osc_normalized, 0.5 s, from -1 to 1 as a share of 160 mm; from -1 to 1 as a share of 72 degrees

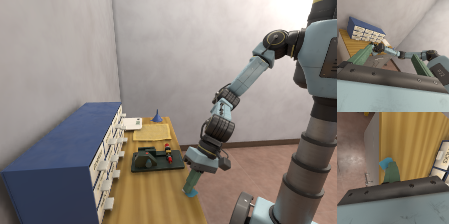R 573 -326 836, 47 -19 -86, 79 -34 50, 0. L 493 112 1247, -5 -100 -7, -92 1 39, 110. Camera 929 -132 1226, -75 -58 -33, -61 79 1

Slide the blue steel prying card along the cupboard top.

[-0.031, 0.046, 0.006, 0.001, -0.001, 0.154, 1.00, 0.000, 0.000, 0.000, 0.000, 0.000, 0.000, -1.00]
